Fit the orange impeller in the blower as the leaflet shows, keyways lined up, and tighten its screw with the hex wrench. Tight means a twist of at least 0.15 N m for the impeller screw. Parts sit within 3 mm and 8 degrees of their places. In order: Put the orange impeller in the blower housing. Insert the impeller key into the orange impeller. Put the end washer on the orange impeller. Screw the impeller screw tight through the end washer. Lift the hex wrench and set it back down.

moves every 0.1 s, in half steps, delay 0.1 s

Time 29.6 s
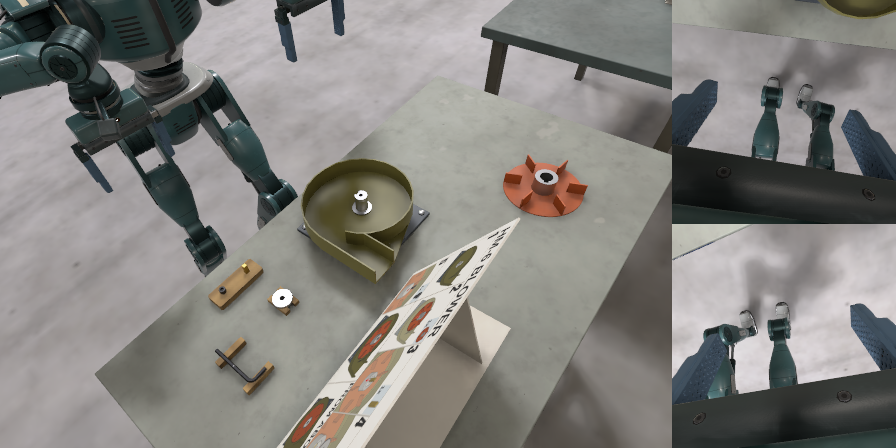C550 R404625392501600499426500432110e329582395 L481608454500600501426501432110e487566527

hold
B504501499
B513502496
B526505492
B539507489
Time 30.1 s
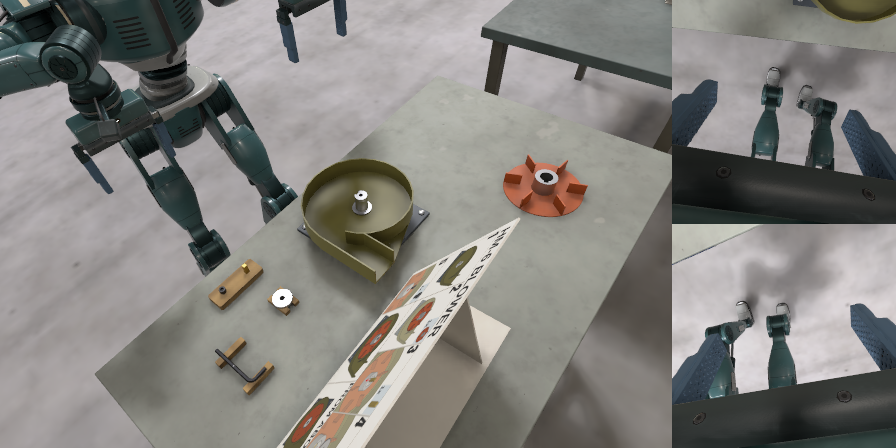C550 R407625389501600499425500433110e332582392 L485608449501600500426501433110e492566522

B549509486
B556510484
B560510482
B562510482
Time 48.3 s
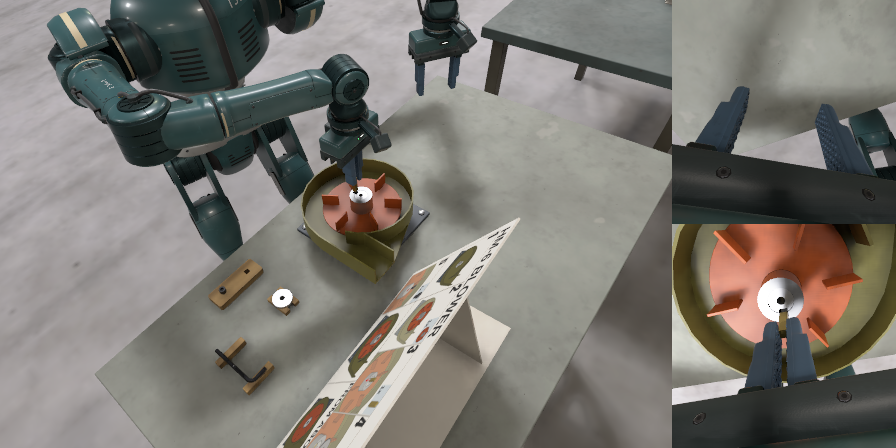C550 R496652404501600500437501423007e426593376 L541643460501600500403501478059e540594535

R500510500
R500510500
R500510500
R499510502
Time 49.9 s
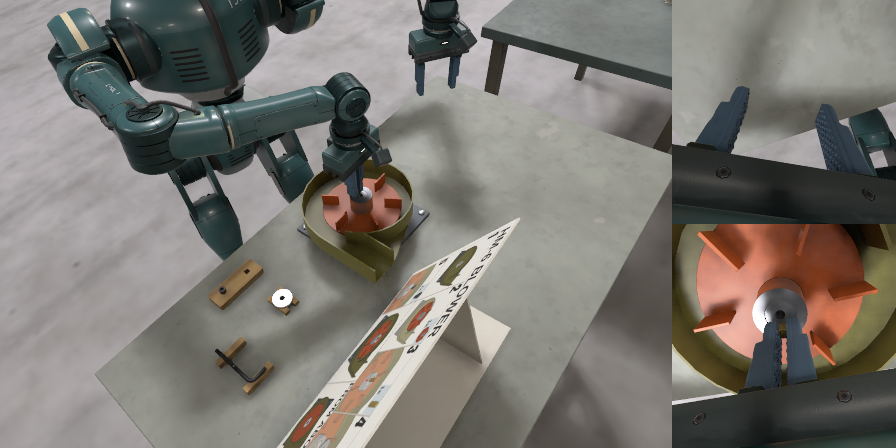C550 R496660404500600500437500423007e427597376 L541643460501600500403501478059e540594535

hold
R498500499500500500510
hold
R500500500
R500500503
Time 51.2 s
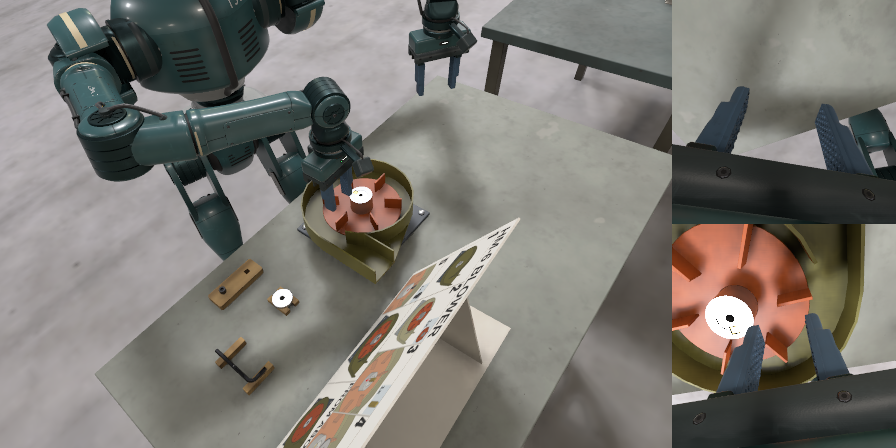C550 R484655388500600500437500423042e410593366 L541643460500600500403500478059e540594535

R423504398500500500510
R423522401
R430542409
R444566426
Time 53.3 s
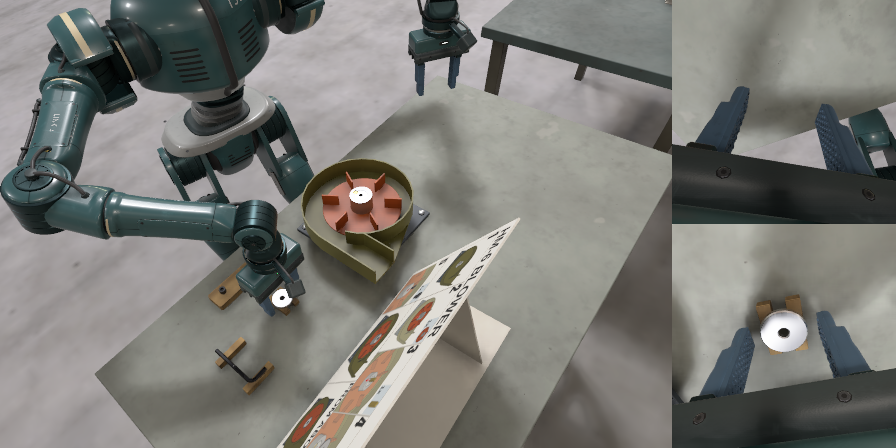C550 R460679356499600500437500423053e387605359 L541643460501600500403501478059e540594535

R500500500500500500460
R500500500500500500460
R500500500500500500490
R500500500500500500490
R500500500500500500490
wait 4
R500492500
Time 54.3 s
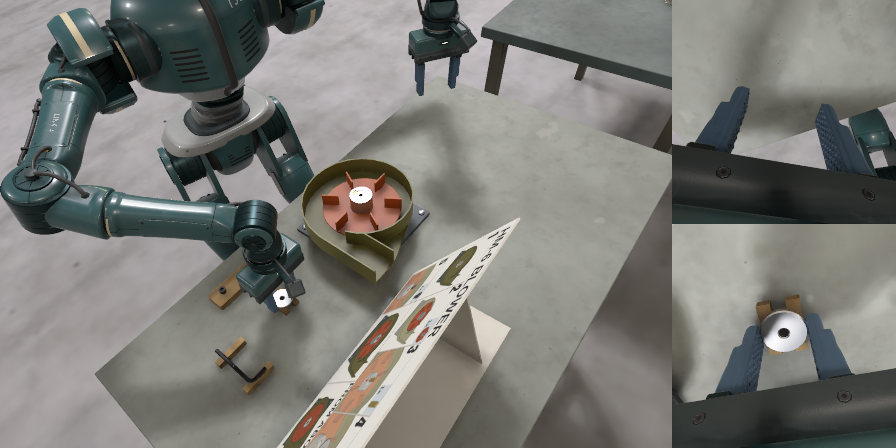C550 R460679356499600500437500423039e387605359 L541643460501600500403501478059e540594535

R503478503e498482499
R514450511 Le499496502
R527426524
R539414537500500500500
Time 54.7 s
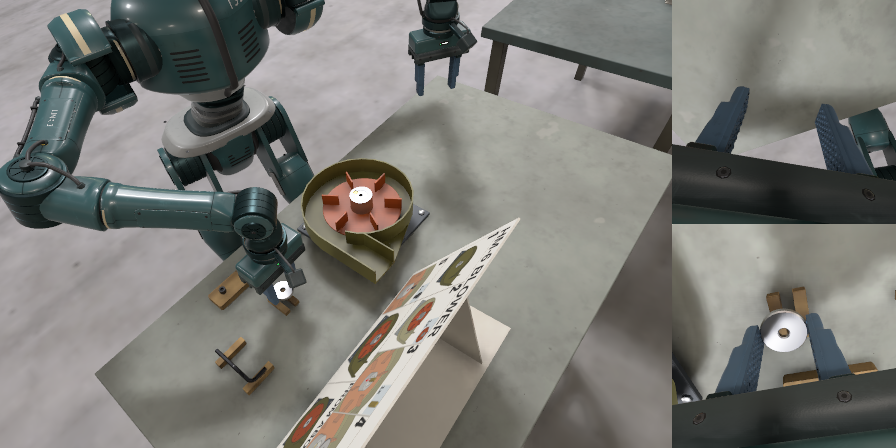C550 R463669358500600500437500423039e389599359 L541643460501600500403501478059e540594535

R550416549
R563434562
R574456574
R580478579
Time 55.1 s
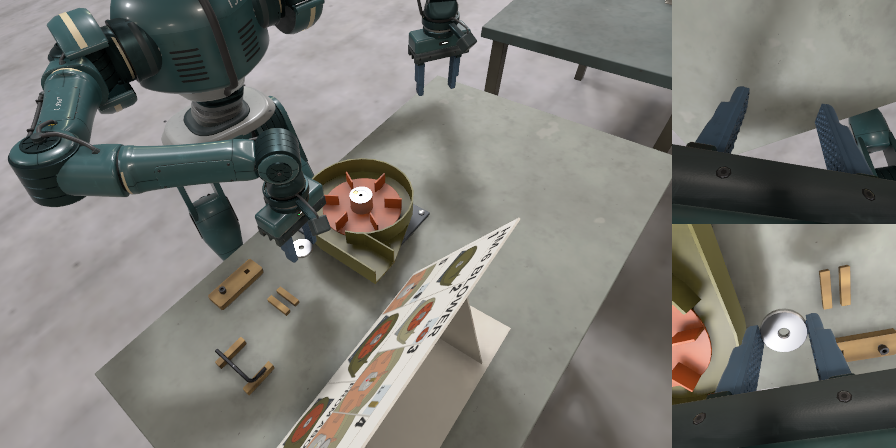C550 R476654371500600500437500423039e402593362 L541643460501600500403501478059e540594535

R582494580498500499500
R574506571
R560510557
R538510536
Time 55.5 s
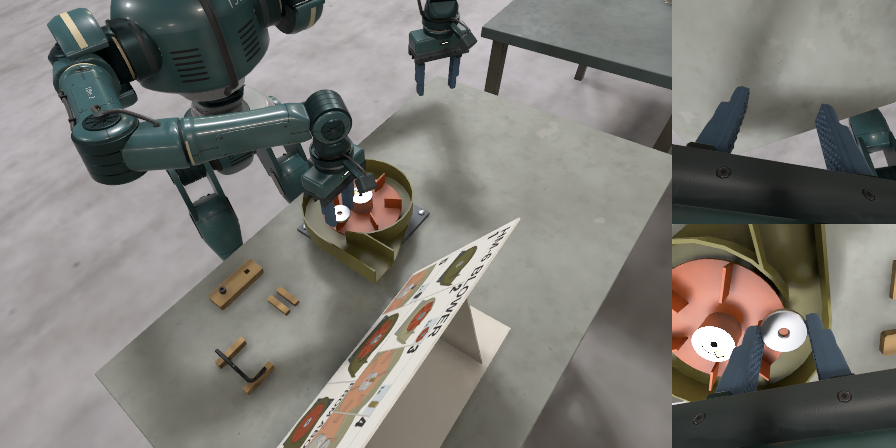C550 R492654387500600500437500423039e419594371 L541643460501600500403501478059e540594535

R519510518
hold
R502502501
hold
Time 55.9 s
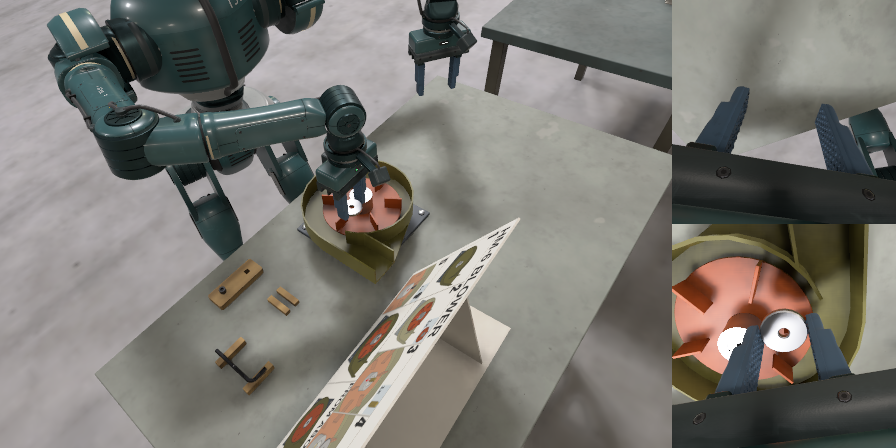C550 R495656389500600500437500423039e421595372 L541643460501600500403501478059e540594535

hold
R504502517
R511504534
R518508554
R522510562
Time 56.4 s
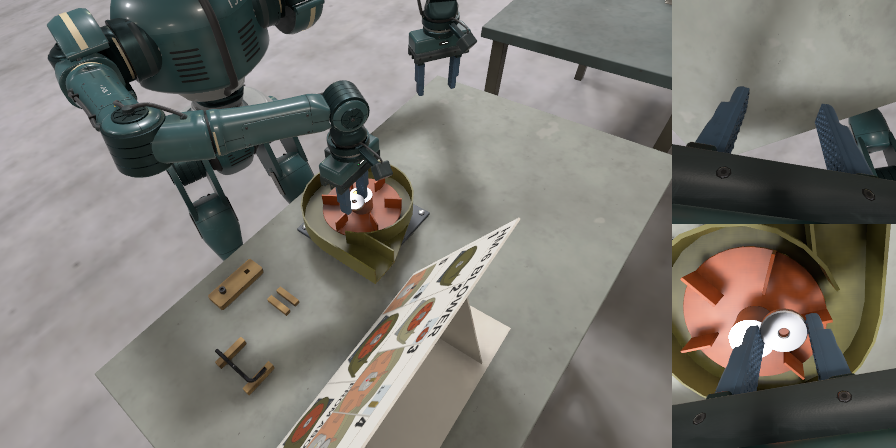C550 R496656394500600500437500423039e423595374 L541643460501600500403501478059e540594535

R514514543
R504514517
R500510500
hold
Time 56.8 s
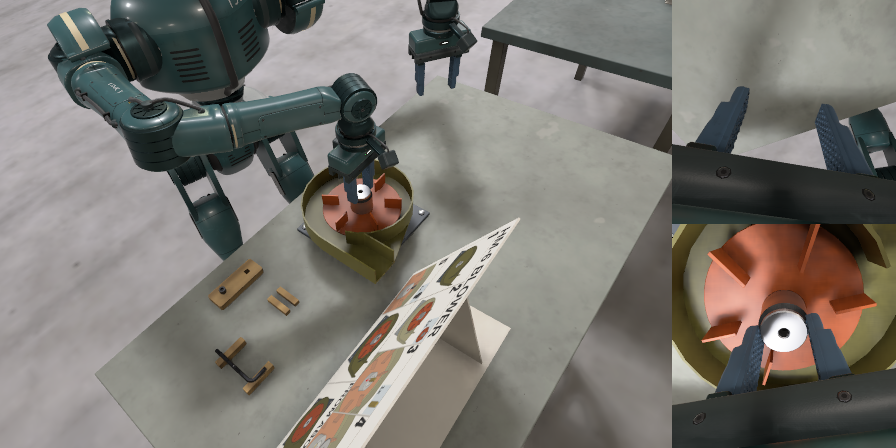C550 R499659402500600500437500423039e428597378 L541643460501600500403501478059e540594535

R500502500
hold
hold
R500500500500500500513
hold
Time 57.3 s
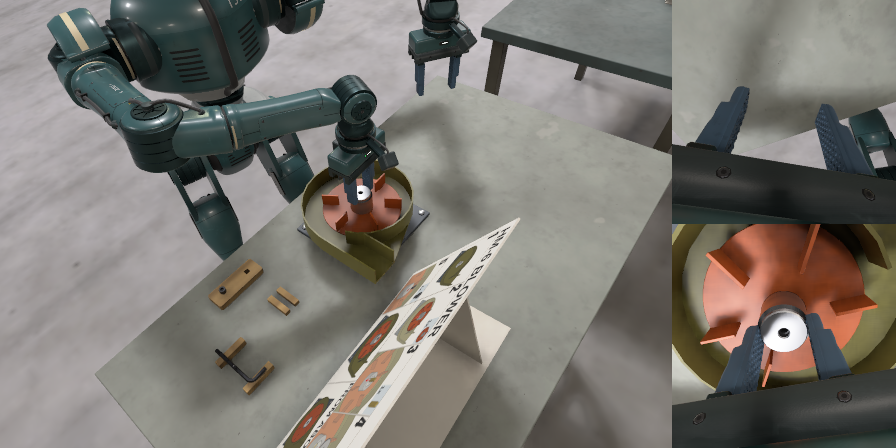C550 R499660402500600500437500423039e428597378 L541643460501600500403501478059e540594535

hold
hold
hold
R500492500
R495482496500500500496
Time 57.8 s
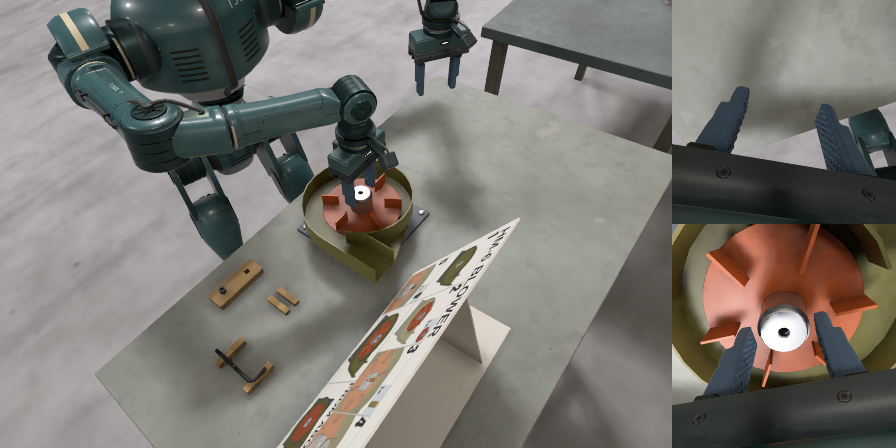C550 R499660402500600500437500423052e428597378 L541643460501600500403501478059e540594535

R474474484500496500500
R449474468500492500493
R424482451502488501500
R408494442502484501494e408486445
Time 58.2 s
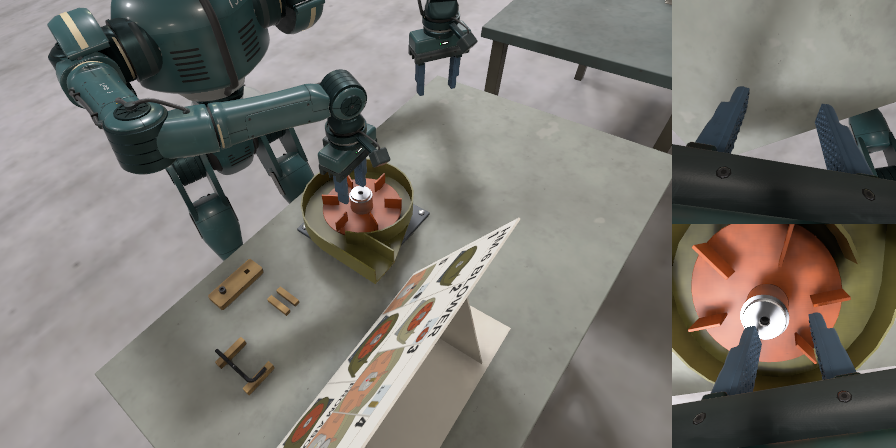C550 R491654397500600500440500420041e418594370 L541643460500600500403500478059e540594535

R400500439500482500500
R397502439500482500493
R399504440502484501500
R399508438502484501500
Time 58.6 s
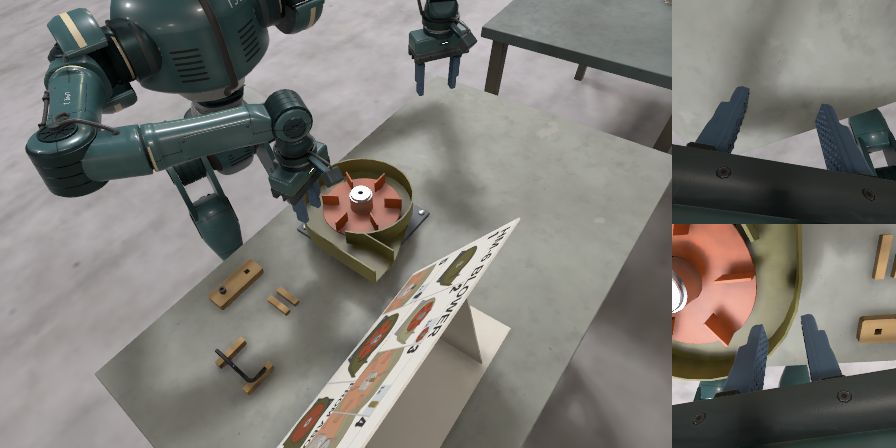C550 R469654384501600500451501413028e394592360 L541643460500600500403500478059e540594535

R402518440500482503500
R402528440500482503500
R403536441502482501500
R409540444500484500500e407512506
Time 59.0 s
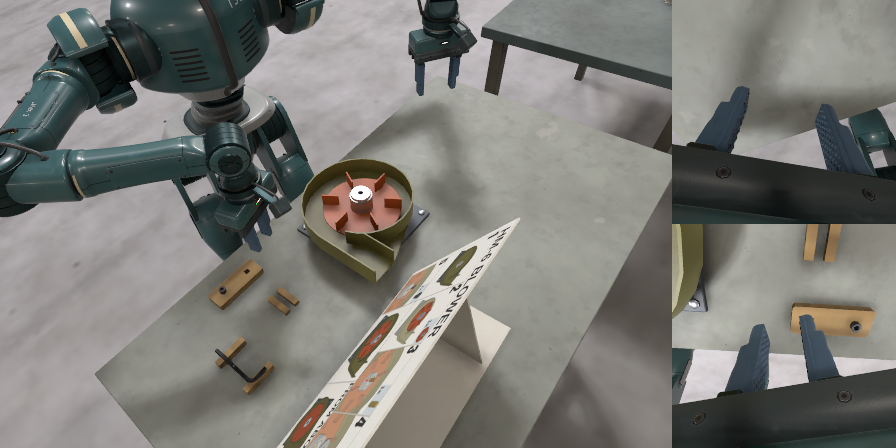C550 R450658372500600500461500408028e377595358 L541643460500600500403500478059e540594535

R418544451500486500500
R436544461500488500500
R464538478
R489524494
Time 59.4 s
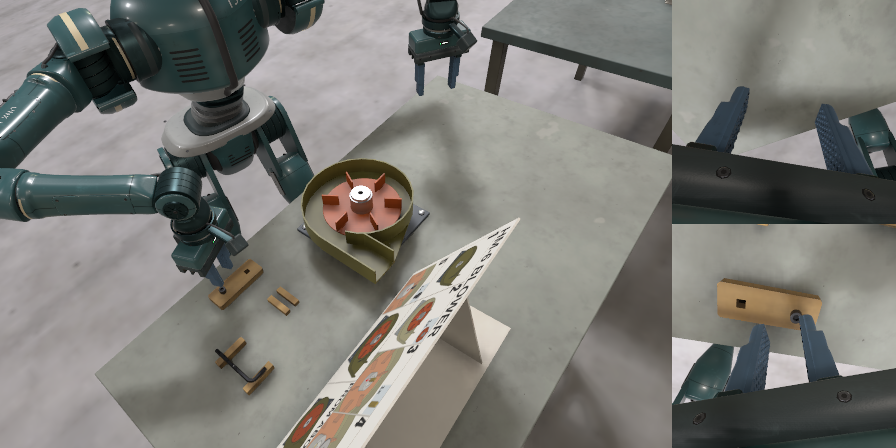C550 R432668361500600501472501404028e358599360 L541643460500600500403500478059e540594535

R498512499
hold
hold
hold
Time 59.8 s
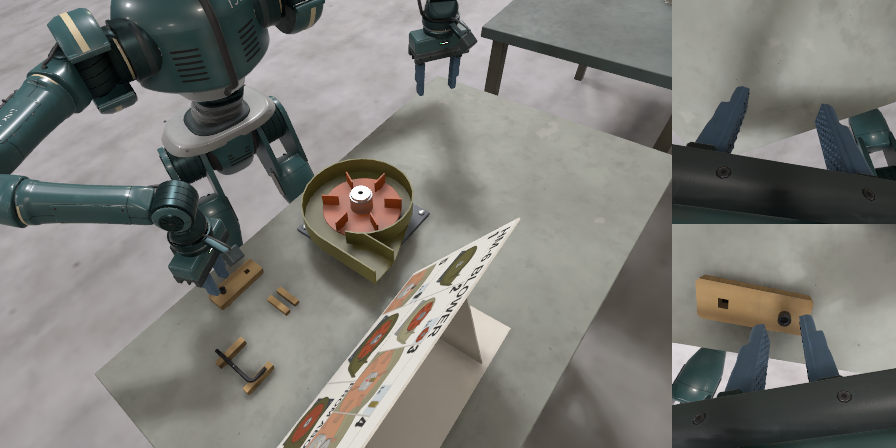C550 R431671360500600501472501404028e358600360 L541643460501600500403501478059e540594535

R502512501
R502524501
R500528500
R500526497
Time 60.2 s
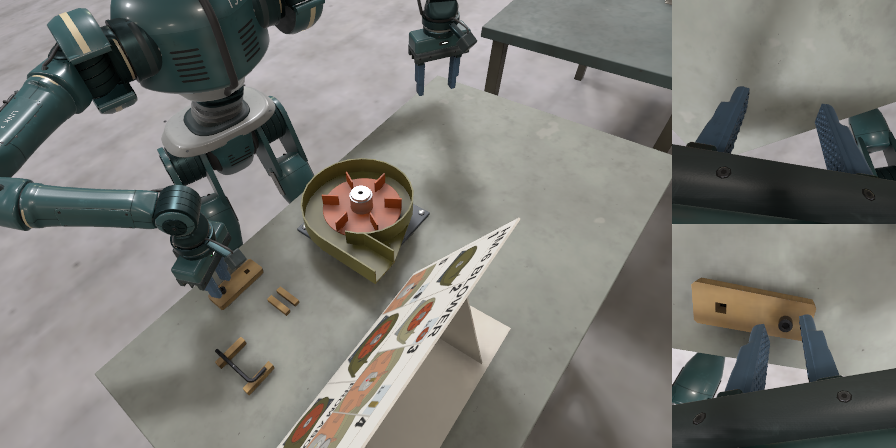C550 R431675360500600501472500404028e358601360 L541643460501600500403501478059e540594535

hold
R500504500
hold
R500500500497498500472
hold
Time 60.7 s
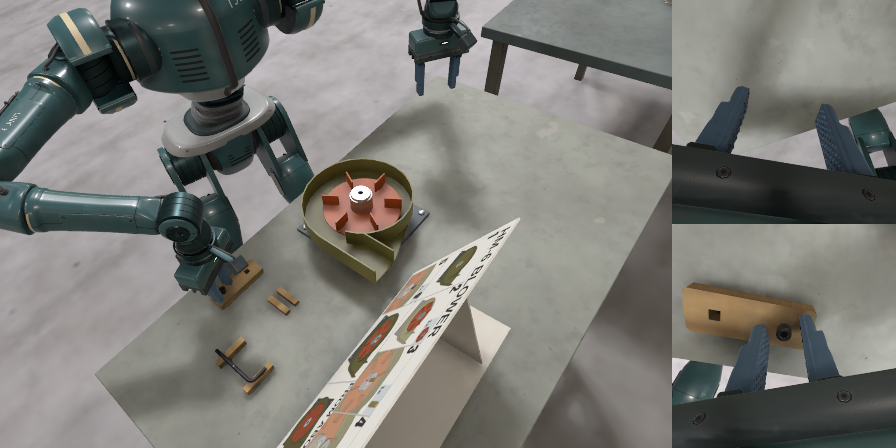C550 R431677360500600501472501404028e359602360 L541643460501600500403501478059e540594535

R500500500500500500500
hold
hold
hold
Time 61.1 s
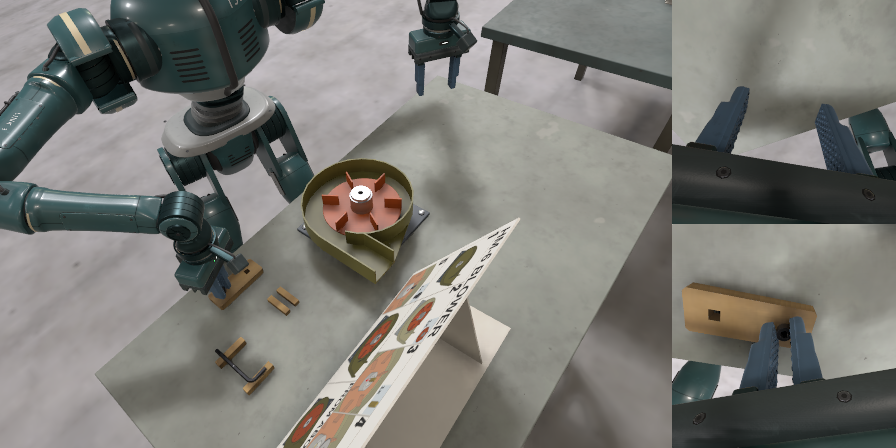C550 R431677360500600500473500404012e359602360 L541643460501600500403501478059e540594535

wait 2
R500492500
R502482501
R513464506500498500500
R528448513500496500500
R555434527500490500500
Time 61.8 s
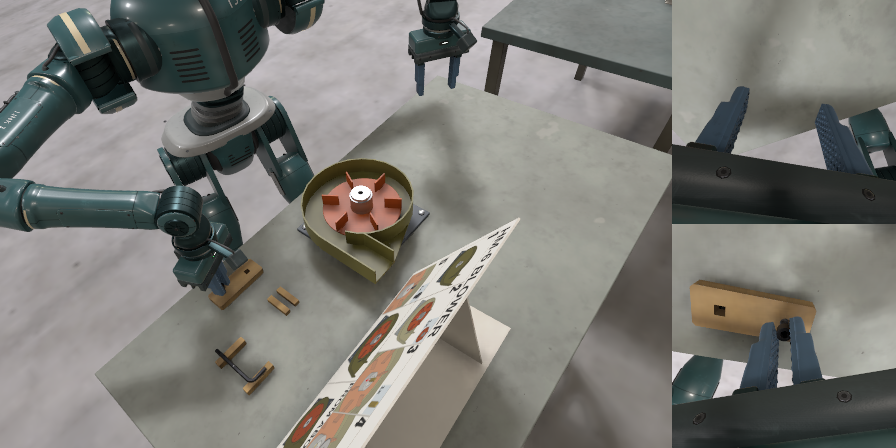C550 R433671361500600500473500404012e360600360 L541643460501600500403501478059e540594535

R578432538500488500500e573468490
R591430541500486500500e593464494
R591434544500486500500e594470499
R593444545500486500500e596474506
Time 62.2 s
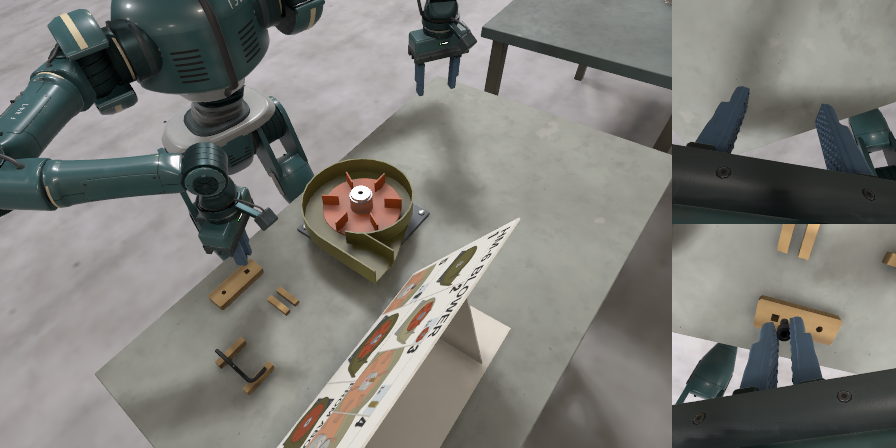C550 R448658368500600500481500402012e374594358 L541643460501600500403501478059e540594535

R598458547500484500500e602480514
R606476548500484500500e610488523
R607490549500486500500e608494532
R609496553501486498500
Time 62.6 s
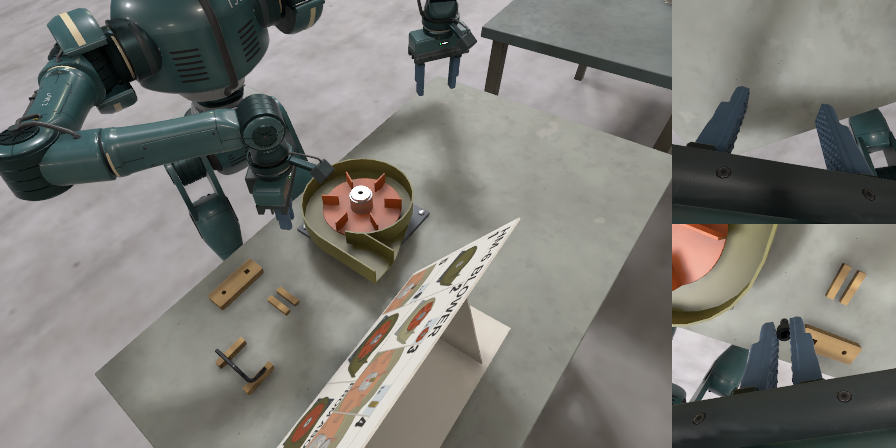C550 R472648379499600500494500400012e403589363 L541643460501600500403501478059e540594535

R607500552500484497500
R597506546500486497500
R579510536500490497500
R550512521
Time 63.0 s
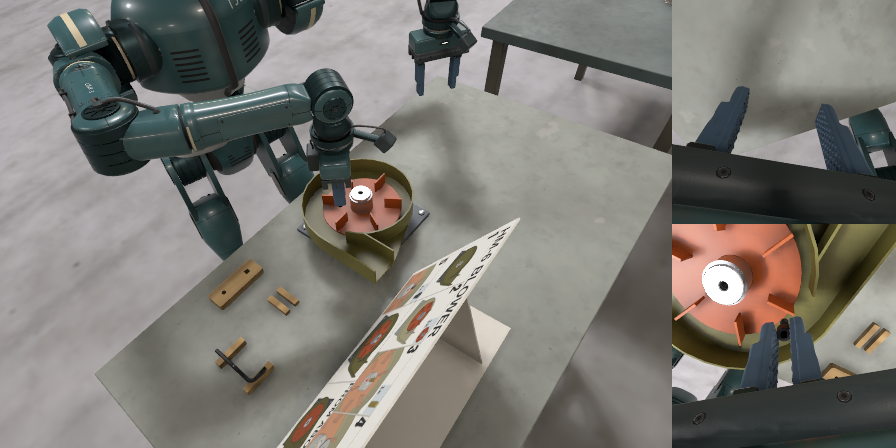C550 R492648389499600500504500400012e419591371 L541643460501600500403501478059e540594535

R524512509
hold
R503504500500500500500
hold
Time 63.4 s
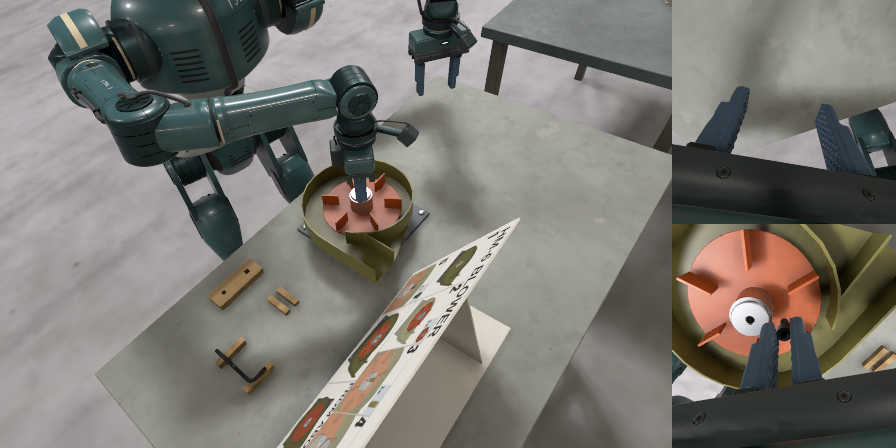C550 R499650393500600500506500400012e426592376 L541643460501600500403501478059e540594535

R500500500
R499500504
R499502530
R497506554
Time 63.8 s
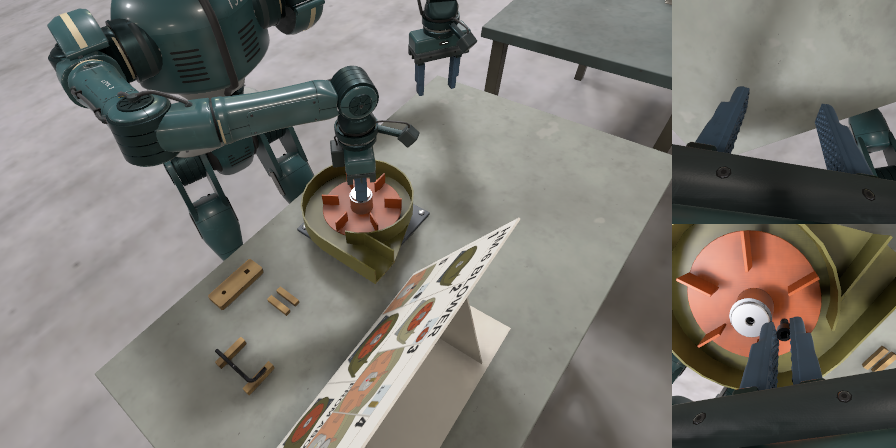C550 R499650394500600500506500400012e427592377 L541643460501600500403501478059e540594535

R499510546
R499514523
R499510507
hold
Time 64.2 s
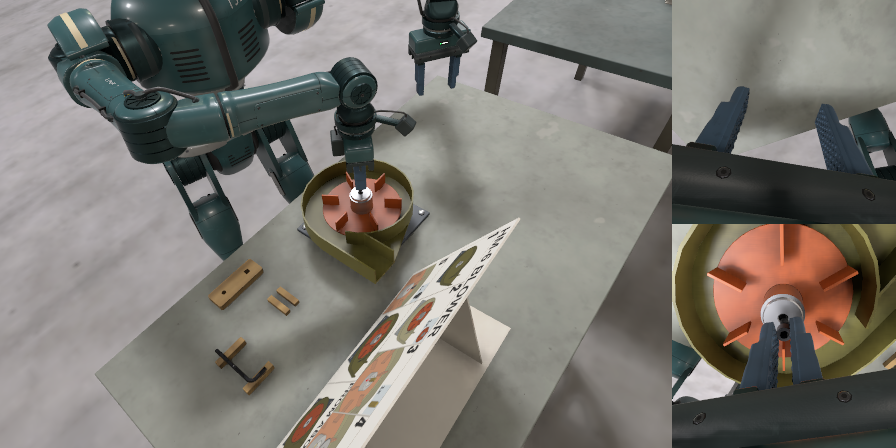C550 R499653402500600500506500400012e428593378 L541643460501600500403500478059e540594535

hold
hold
R501502498
R501506498
R500510500
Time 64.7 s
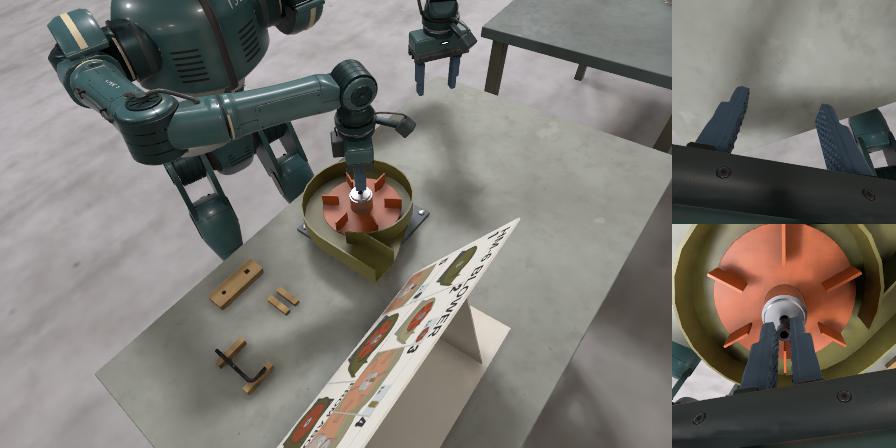C550 R499653402500600500506500400012e428593378 L541643460501600500403501478059e540594535

R500510500
R500508500
R501508498
R500508500
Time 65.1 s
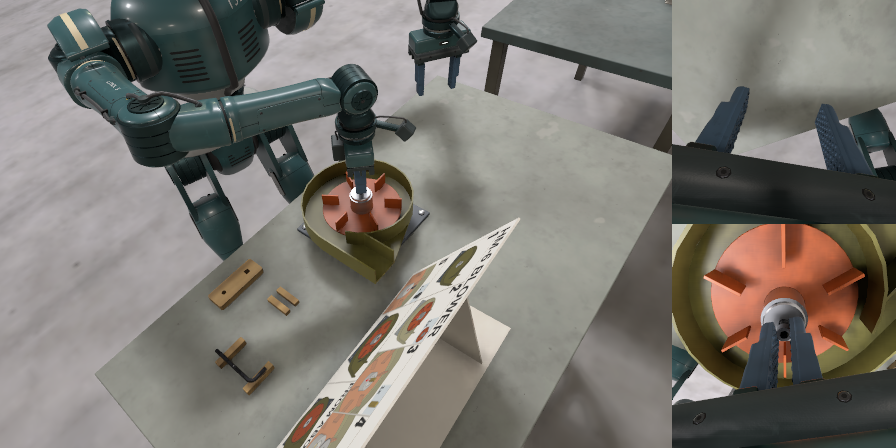C550 R499655401500600500506500400012e428595378 L541643460501600500403501478059e540594535

R500508500
R500508500
R500508500
R502508501
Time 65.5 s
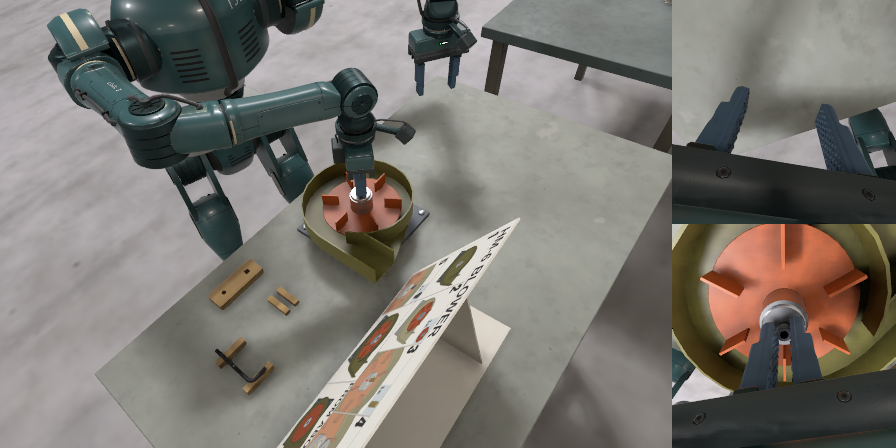C550 R499656401500600500506500400012e428595378 L541643460501600500403501478059e540594535

R500500500
hold
hold
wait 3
R502500501497548500500
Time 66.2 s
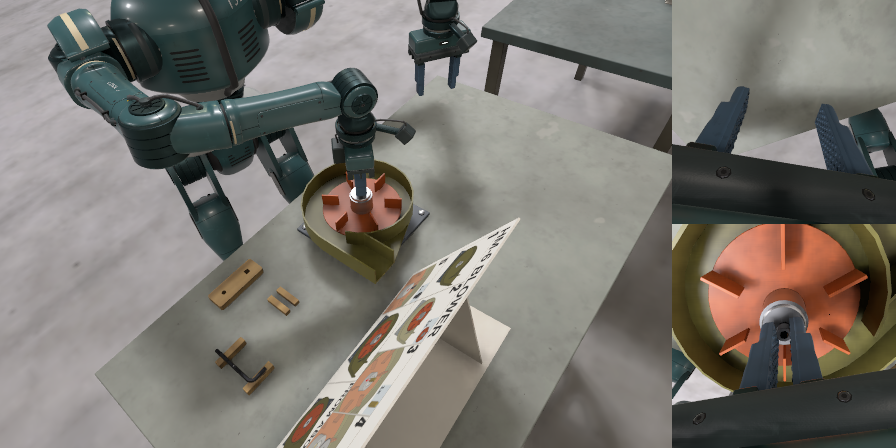C550 R499656401500600500506500400012e428595378 L541643460501600500403500478059e540594535

R502500501497598500500
R502500501500614500500
R502500501500616500500
R502500501498618499500
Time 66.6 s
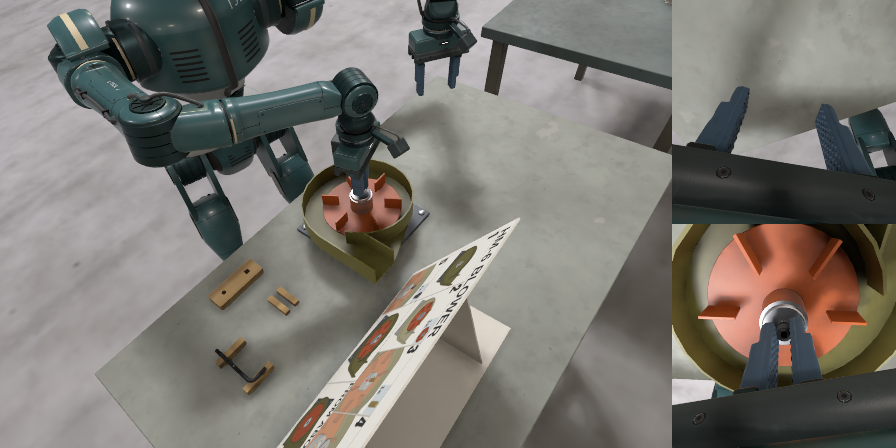C550 R499657401500600500441499419012e428594378 L541643460501600500403501478059e540594535

R502500501498616499500
R502500501498616499500
R503500503500616500500
R503500503500616500500
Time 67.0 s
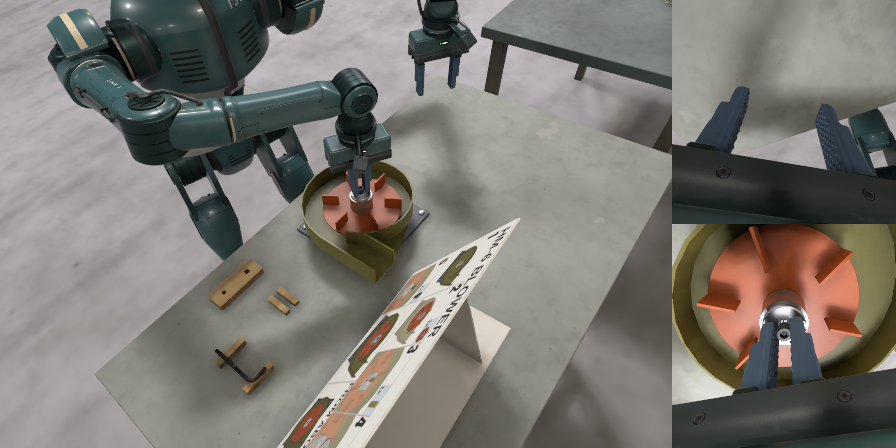C550 R499657401500600499402500483012e428594378 L541643460501600500403501478059e540594535

R503500503498618499500
R503500503498618499500
R503500503498616499500e502484504
R504500501498616499500
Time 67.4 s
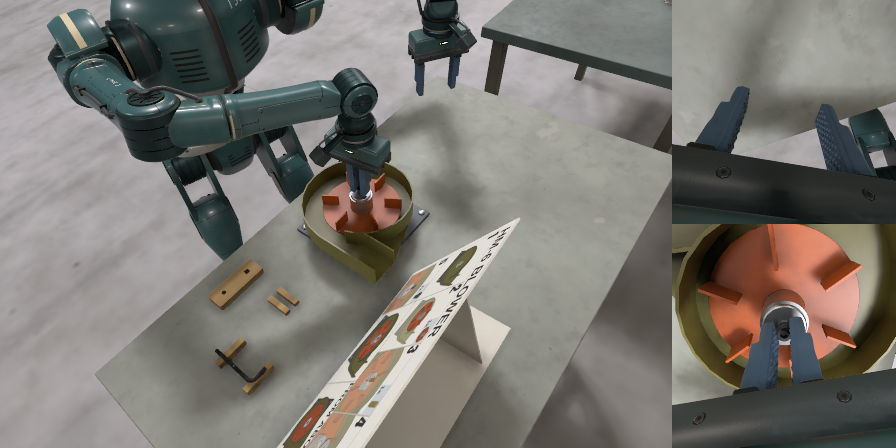C550 R499657401499600499424500565012e428592378 L541643460501600500403501478059e540594535

R504500501498616499500
R504500501498618499500
R504500501498616499500
R504502501498614499500
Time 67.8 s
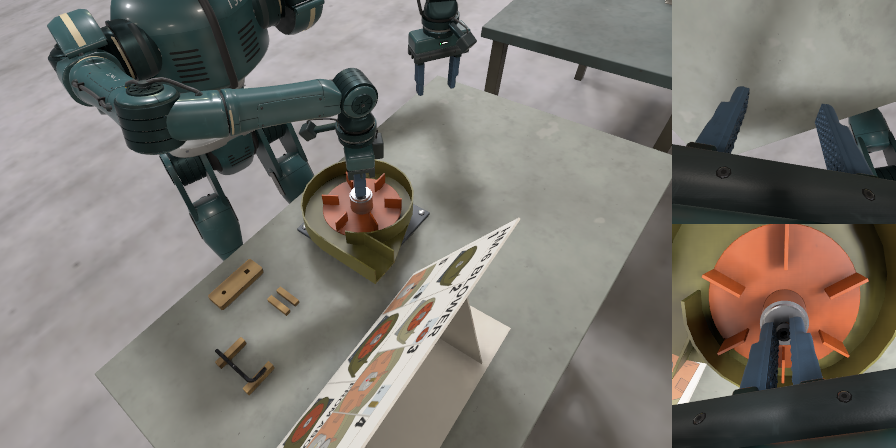C550 R499657402499600500512500599012e429589379 L541643460501600500403501478059e540594535

R504502501498618499500
R506502499498618499500
R504502498497616500500
R504502498497616500500
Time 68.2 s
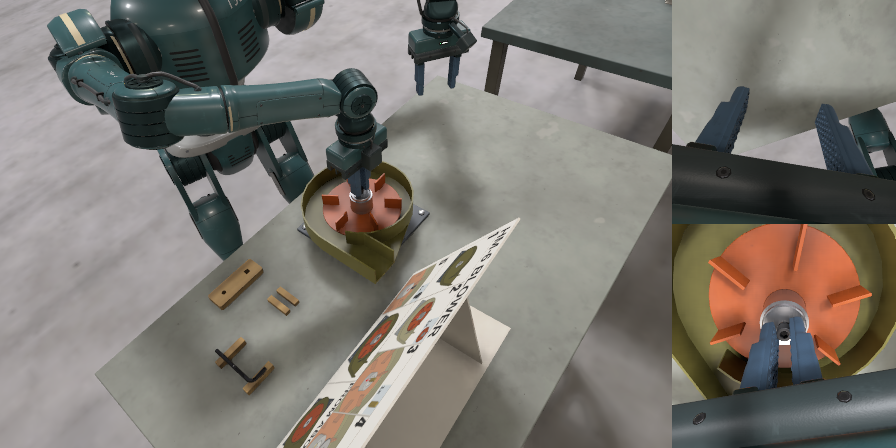C550 R499657402500600500584500554012e429587380 L541643460501600500403501478059e540594535

R504502498497616500500
R503502500497614500500
R503502500497618500500
R501502498497616500500
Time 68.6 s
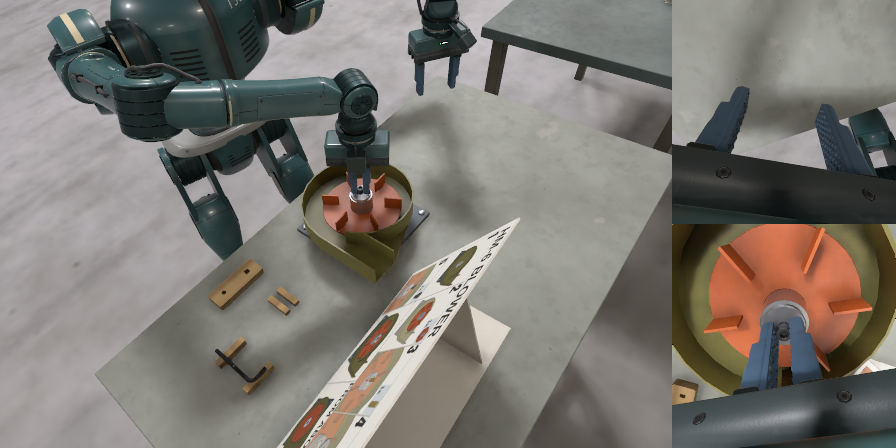C550 R499657402500600500595500470012e429584381 L541643460501600500403501478059e540594535

R501502498498608499500
R501502498498570499500
hold
R501500498500504500500
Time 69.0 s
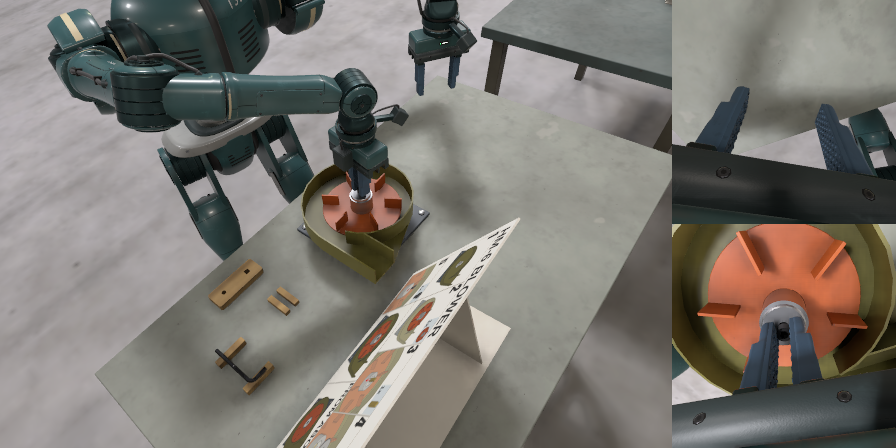C550 R499657402500600500560500420012e430582381 L541643460501600500403501478059e540594535

hold
R501502498500500500510
R501502498500498500506
hold
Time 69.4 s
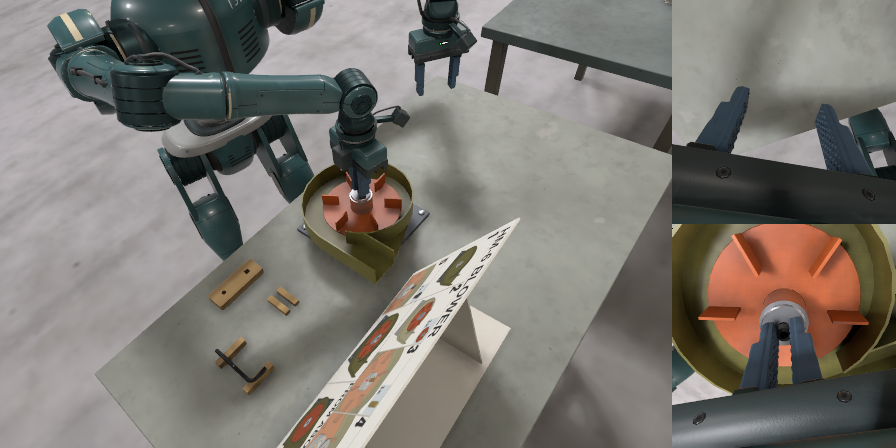C550 R499657402500600500559500419016e430583382 L541643460501600500403501478059e540594535

hold
R499498502500492500500
R499498502500454500500
R500500500500414500500
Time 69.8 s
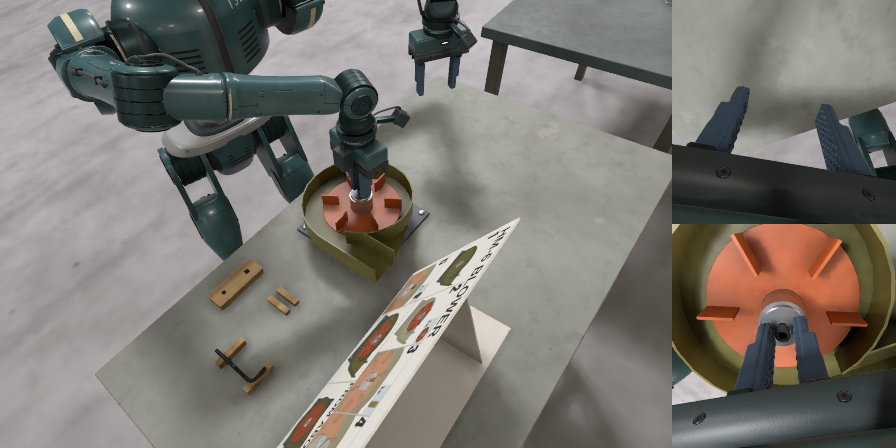C550 R499657402500600500564500423018e430583381 L541643460501600500403501478059e540594535

R500500500503394500500
R500500500503392500500
R500500500500390500500
R500500500500390500500
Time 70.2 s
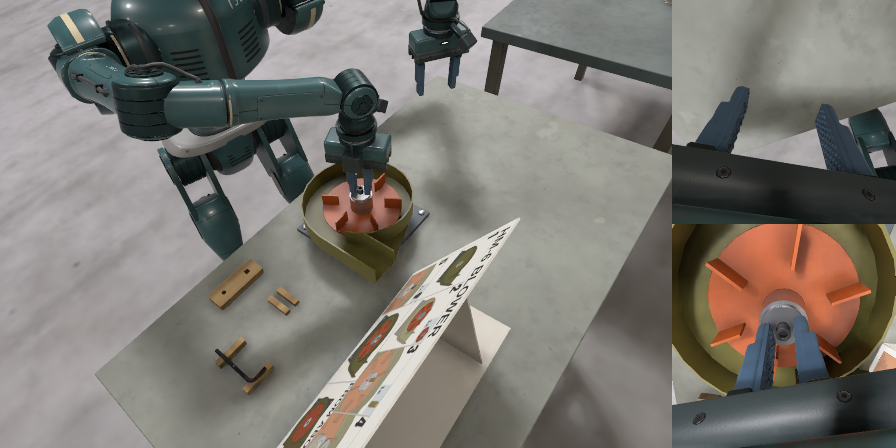C550 R499657402500600500600500491018e429586380 L541643460501600500403501478059e540594535

R500500500501388498500e500506497
R500500500501388498500
R500500500501390498500
R502500501500390500500
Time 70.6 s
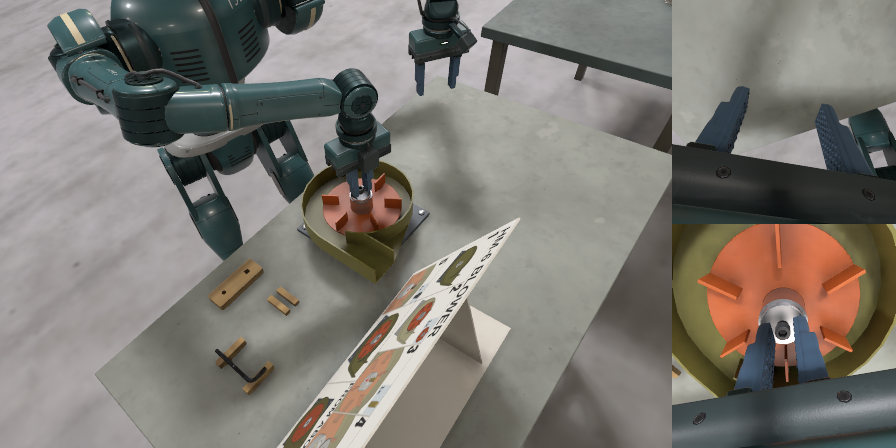C550 R499657402500600500580500560018e429587379 L541643460501600500403501478059e540594535

R500500500500390500500
R500500500503390500500
R500500500501392498500
R500500500500390500500
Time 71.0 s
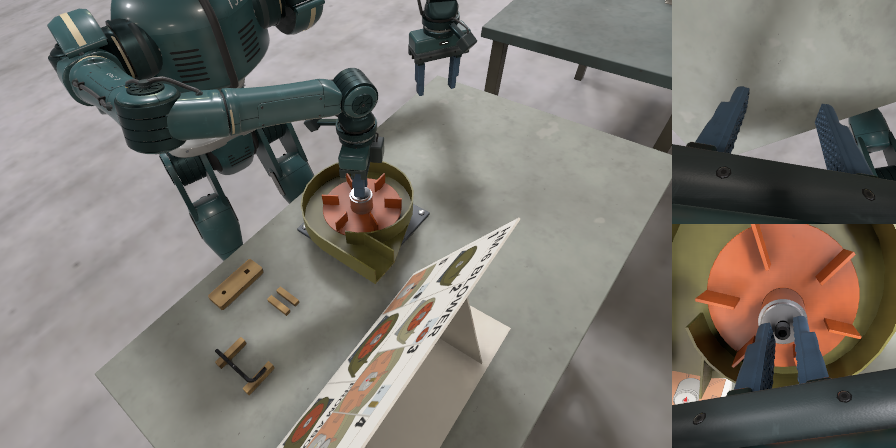C550 R499657402500600500510500599018e429590379 L541643460501600500403500478059e540594535

R500500500500390500500
R500500500501392498500
R500500500503390500500
R500500500500390500500
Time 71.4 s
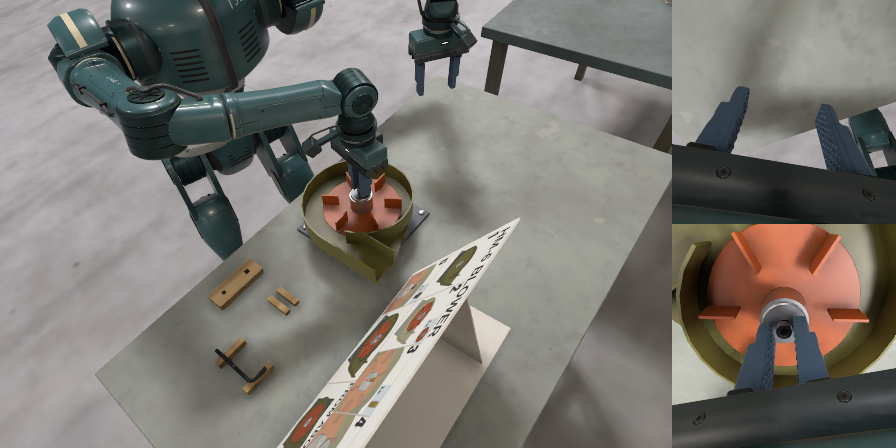C550 R499657402500600500426500568018e428593378 L541643460501600500403500478059e540594535

R500500500500392500500
R500500500500390500500
R500500500501390498500
R500500500503390500500
